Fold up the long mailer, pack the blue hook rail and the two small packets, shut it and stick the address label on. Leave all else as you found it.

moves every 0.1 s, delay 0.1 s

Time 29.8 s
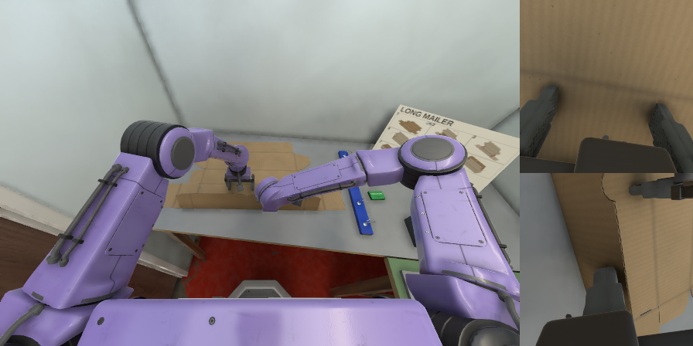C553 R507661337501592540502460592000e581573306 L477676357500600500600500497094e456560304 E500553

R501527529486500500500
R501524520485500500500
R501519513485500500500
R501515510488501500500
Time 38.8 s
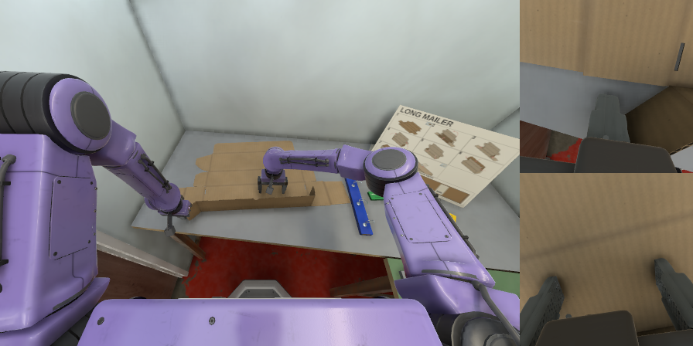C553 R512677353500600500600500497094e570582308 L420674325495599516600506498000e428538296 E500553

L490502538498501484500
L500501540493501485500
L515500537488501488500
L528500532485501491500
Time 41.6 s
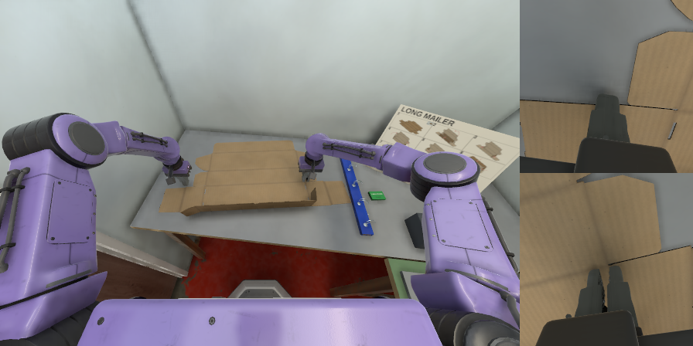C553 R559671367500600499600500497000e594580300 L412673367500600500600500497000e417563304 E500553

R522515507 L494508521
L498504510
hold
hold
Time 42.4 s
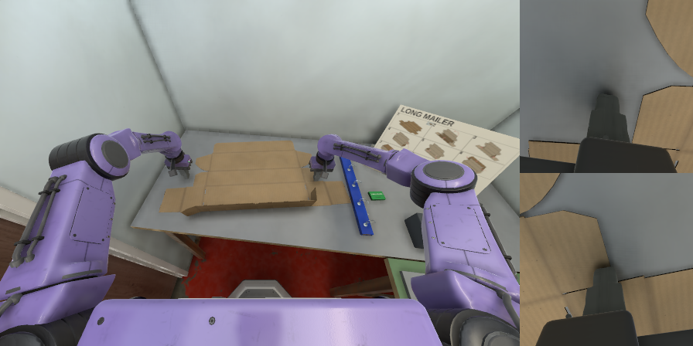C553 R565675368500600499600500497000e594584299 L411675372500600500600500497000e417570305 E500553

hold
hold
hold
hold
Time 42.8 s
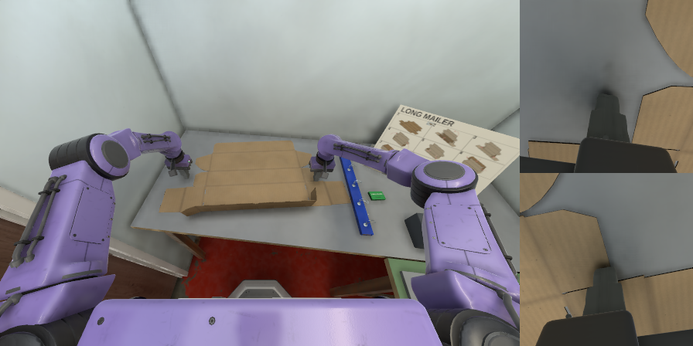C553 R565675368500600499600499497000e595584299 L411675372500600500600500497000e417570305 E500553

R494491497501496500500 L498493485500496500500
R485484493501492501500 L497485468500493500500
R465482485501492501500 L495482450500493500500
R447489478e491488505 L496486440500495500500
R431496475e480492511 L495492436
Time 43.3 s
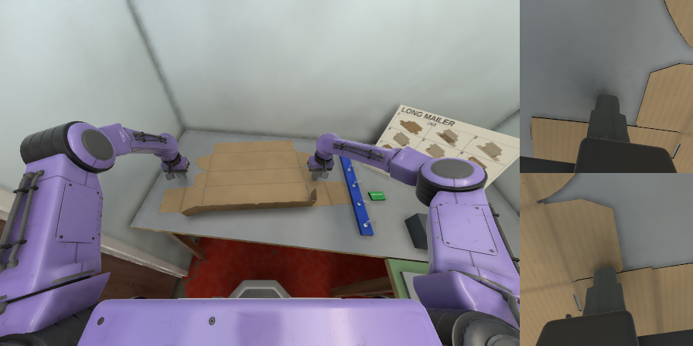C553 R558671365500600500600500505000e595579299 L410671362500600501600500504000e415555301 E500553

R425500477500500500540e472497514 L496496436
R426504481500500500540e466499515 L498499436
R433505484500500500540e463501514 L501499435500500500500
R446508488500500500540e466504511 L504500435503500500500
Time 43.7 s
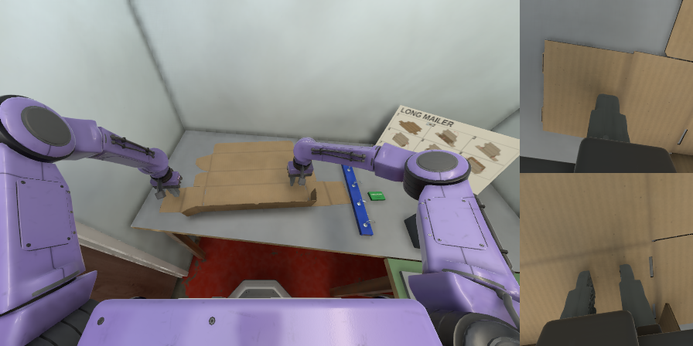C553 R533671358500600500600500505052e584579304 L409670340500600501600500505000e413542294 E500553

R459509491500500501540e473508508 L506500436505500500500
R475511495500500501514 L511502438506500500500
R487511498 L517502441506500500500
R496511500 L530503450506500501500
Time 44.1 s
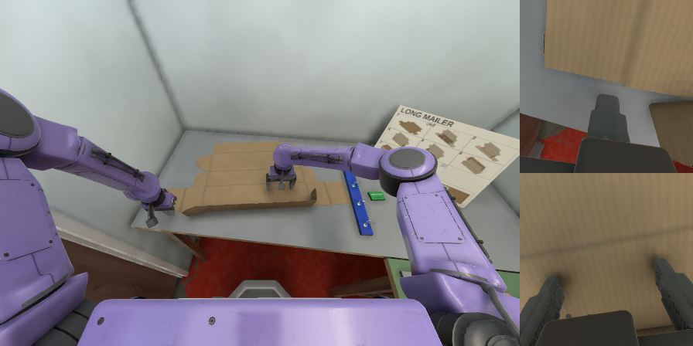C553 R519675355500600500600500505094e576582306 L412670315500600508600500505000e415534289 E500553

R499510500 L541503463505500502500
R500509500 L548504487501500507500
R501507500 L549505508497499511500
L542506523494499512500
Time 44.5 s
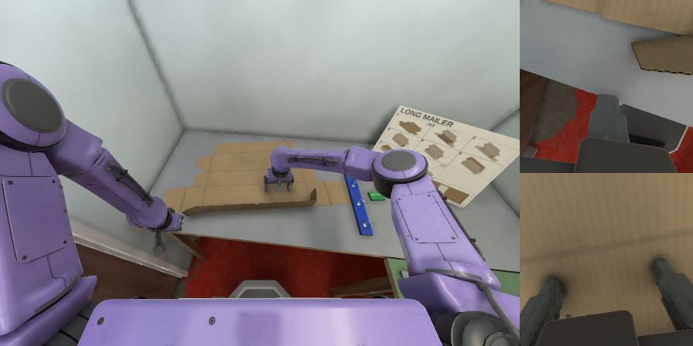C553 R519677356500600500600500505094e575583307 L425671307495599512600504506000e438534294 E500553

L533505527495499509500
L515505524499500504500
L500504519503501499500
L487504516506501495500
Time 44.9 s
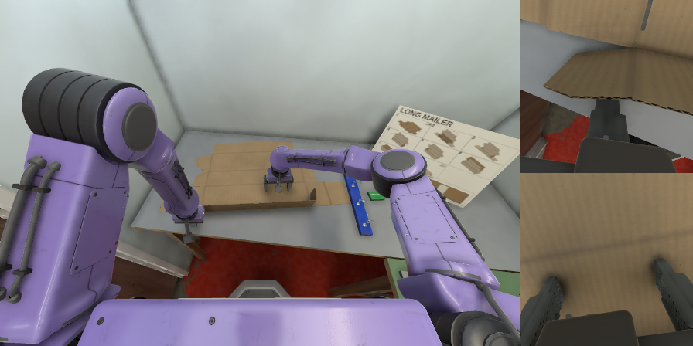C553 R518677356500600500600500505094e574583307 L434673316485599509599514506000e452538294 E500553

L481503517507501491500
L479502523506501488500
L480501530504501485500
L488501536499501483500
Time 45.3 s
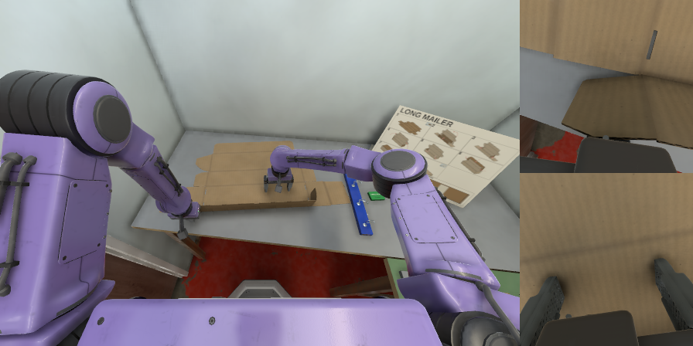C553 R519677356500600500600500505094e575583307 L428674323498599516600501505000e431538296 E500553

L497501539494501484500
L512501538489501487500
L525500534486501491500
L532499524484501496500
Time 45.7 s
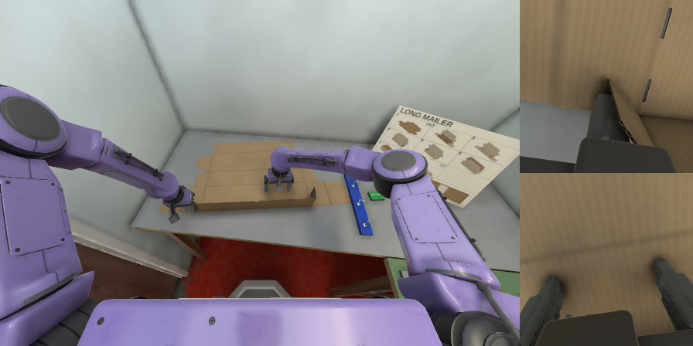C553 R519677356500600500600500505094e576583307 L429674334514599508599486505000e413545296 E500553

L533499514484501500500e521517516
L530500503486501504500
L528501496488501507500
L523501492492501508500
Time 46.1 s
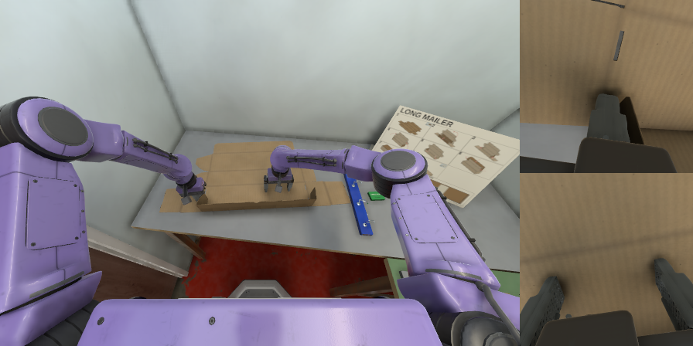C553 R519677356500600500600500505094e575583307 L439674338513599489599487506000e422549301 E500553

L518501491495501507500
L510500493498501505500
L505500496
L502501498499500501500
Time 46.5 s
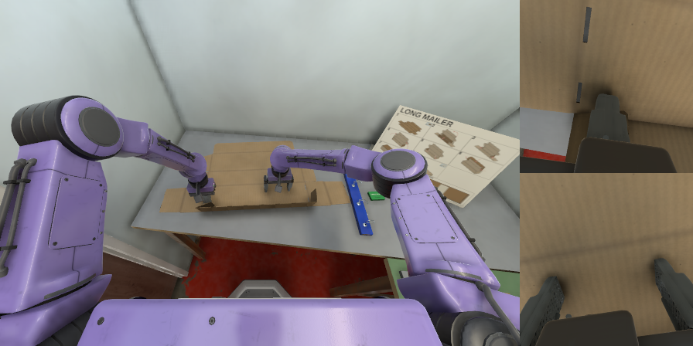C553 R519677356500600500600500505094e575583307 L445674335505599484600496505000e430548302 E500553

L500501501
L495500506500499497500
L489499511503499494500
L481499512506499492500
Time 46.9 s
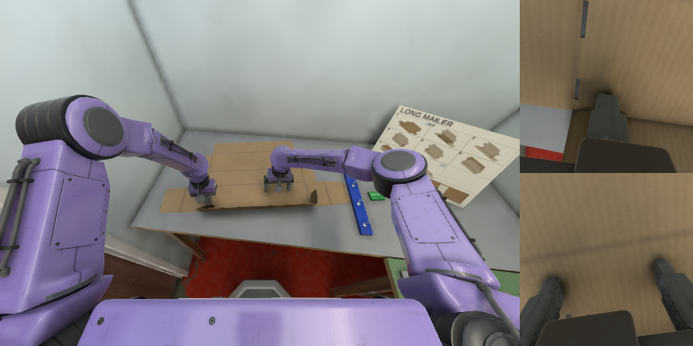C553 R518677356500600500600500505094e575583307 L444673336506598484600495506000e427549302 E500553

R501505500 L475500510509499491500
R501496500 L473501505512499493500
R504486501 L473500502513499495500
R519482508 L472497510510500502500
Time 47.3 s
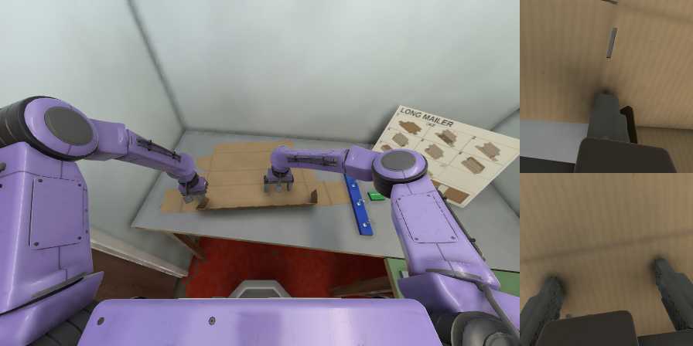C553 R519676355500600500600500505094e576581306 L436673338516599495599484506000e415547298 E500553

R539485515e525493493 L469494522504500508500
R557493521e530500491 L467494538500500513500
R567497526500500500460e532504489 L468497548499500514500
R571499528500500500460e529505489 L471502553499500511500
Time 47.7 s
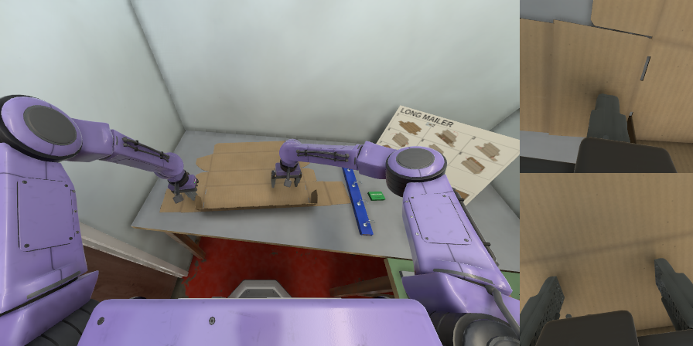C553 R532672360499600500600500505089e585580304 L425672347507600500600493505000e418549300 E500553

R571499528500500500460e524507490 L475507553
R570498527500500499460e519509491 L480510545
R567500526500500499464 L486510534
R555509520 L493508520
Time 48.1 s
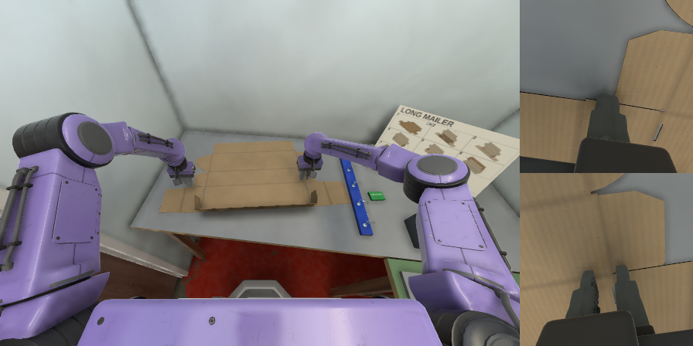C553 R560671371500600500600500505000e592583300 L417674365500600499600500505000e419562304 E500553

R540515515
R521514508
hold
hold
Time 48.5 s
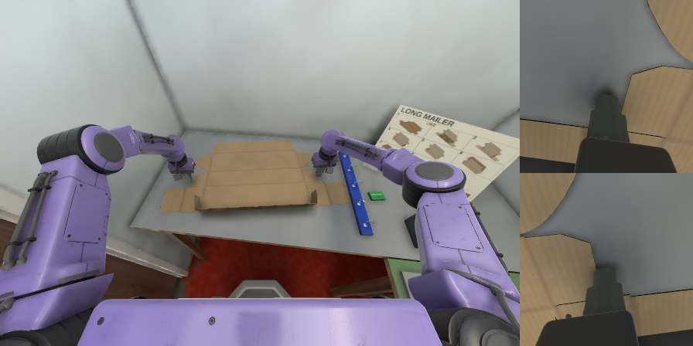C553 R570675374500600500600500505000e591586300 L416675367500600499600500505000e419564305 E500553

hold
R500500500
R501501500 L501501500
R501504500 L503504501
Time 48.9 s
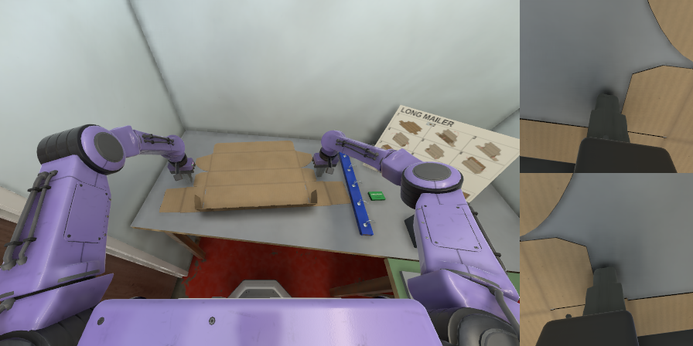C553 R570675375500600500600500505000e591586300 L416675367500600500600500505000e419564305 E500553

R501508500500501500500 L505508501501501500500
R499507500 L506507501
R498504500 L506504501
R495501500 L507502501
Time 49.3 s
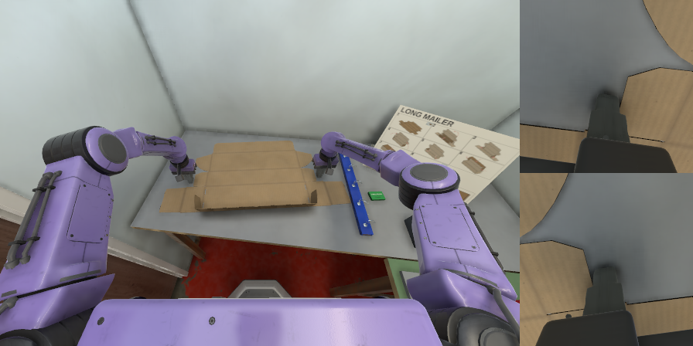C553 R570677375500600500600500504000e590588301 L417677367500600500600500505000e420565305 E500553

R492501500 L508502501
L508502501
hold
hold
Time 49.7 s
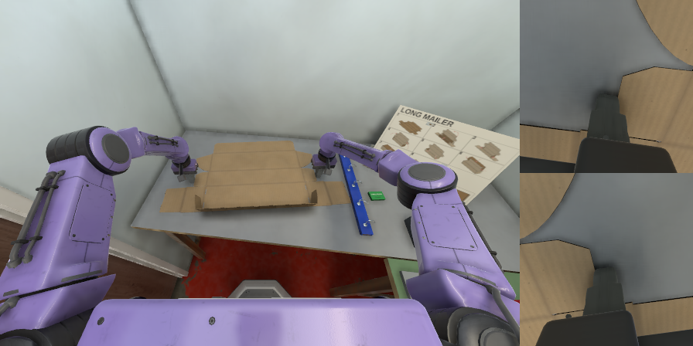C553 R569677375501600500600499504000e590587301 L418677368499600500600501504000e421565306 E500553

R496500500 L505501500
R496499500 L504499500
R496496500 L505497500
R496494500 L505494500
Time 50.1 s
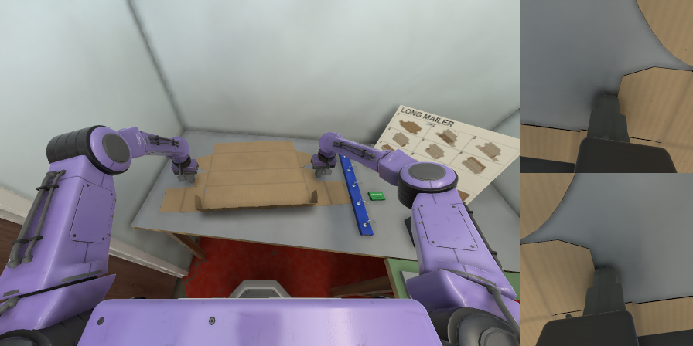C553 R569677374501600500600499504000e590587301 L418677367499600500600501504000e421565305 E500553

R495490500 L505490500
R493488500 L506487500
R492486500 L507486500
R492485500 L508486501
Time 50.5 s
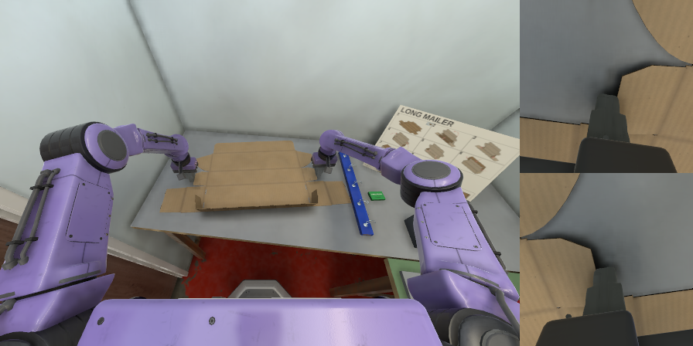C553 R568672375501600500600499505000e591585301 L419672368499600500600501505000e421562305 E500553

R491486499e503495500 L509487501
R492489499500500502500e504499499 L508489501500500498500
R499496500500500507500e509504495 L502496500500500493500
R507505501499500513500 L494505500500500487500
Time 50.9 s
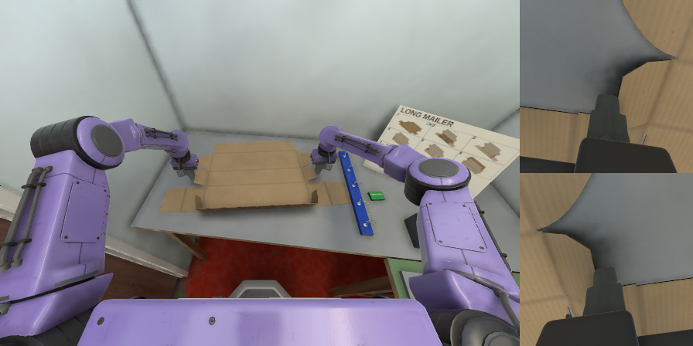C553 R566669375499600500600501505000e592584301 L421669368501600500600499504000e421559304 E500553

R511518501499500517500 L490518500501500483500
R509525501499500517500 L490525500501500483500
R504522500 L495521499501500488500
R499511500500500506500 L500511499
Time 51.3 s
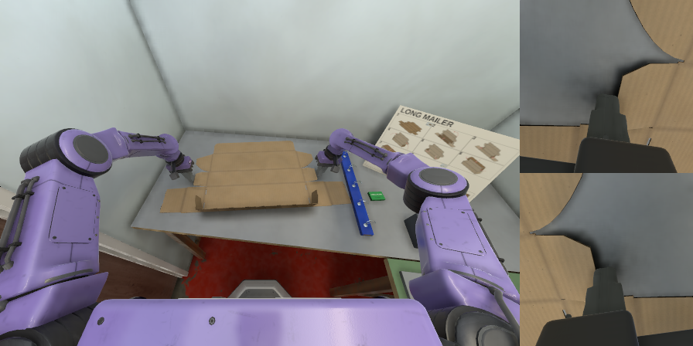C553 R570676374480598499598520505000e594591298 L418676367520598501598480504000e410568302 E500553

R495499500500500504500 L505499500501500496500
R493492499500500505500 L508492500501500496500
R491487499500500507500 L509486500501499493500
R488483499500500509500 L512483501500499491500
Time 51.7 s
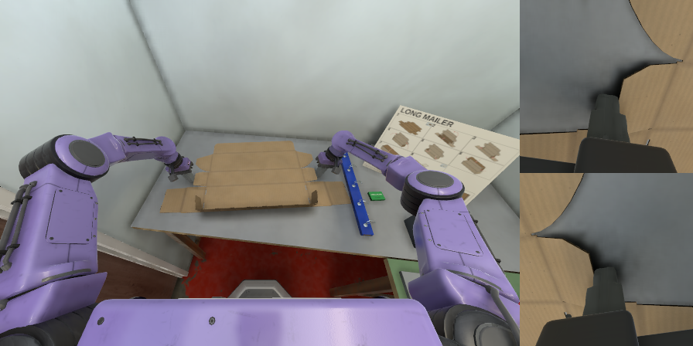C553 R568674375475597499597525505000e595591298 L420674368524597502597476504000e408568302 E500553

R482482499500500509500 L517482501500500490500
R477482499499500508500 L523482501500500492500
R473486499 L527486501
R474489499 L529489502500500498500
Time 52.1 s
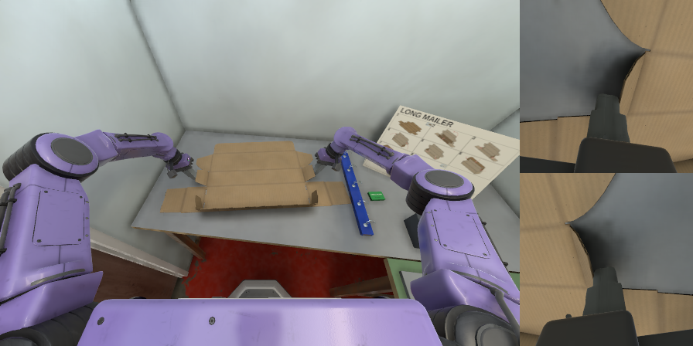C553 R561668374466594498594534504000e596589298 L426668368534594502594466505000e406565300 E500553

R482494499500500501500 L531495502
R491497499 L532500502
L532507501500500504500
R498500500e501504499 L529514501500500510500
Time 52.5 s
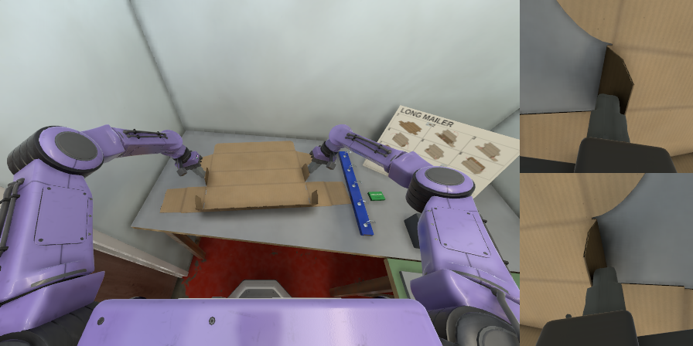C553 R557667374466594498594534504000e596588298 L437668368533594502594467505000e412563302 E500553

R488501499 L523518501499500515500
R477503499500500499500 L517519501499500517500
R470508498500500495500 L509514501499500514500
R470513499501500490500 L504509500500500509500
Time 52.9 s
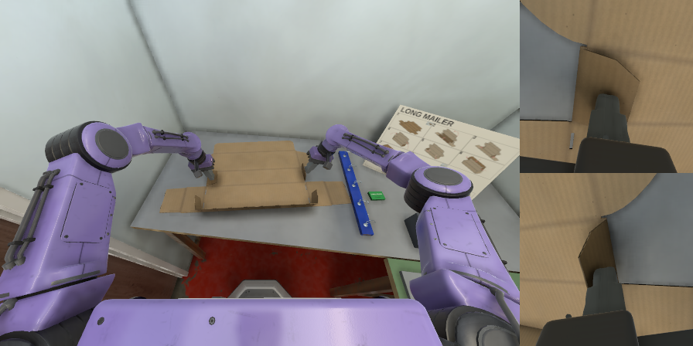C553 R550667374467594498594533504000e593588299 L444673369516599501599484505000e425563306 E500553

R476518498501500485500 L500505500
R483519499501500483500 L500502500
R490515499501500486500
R496509500501500491500
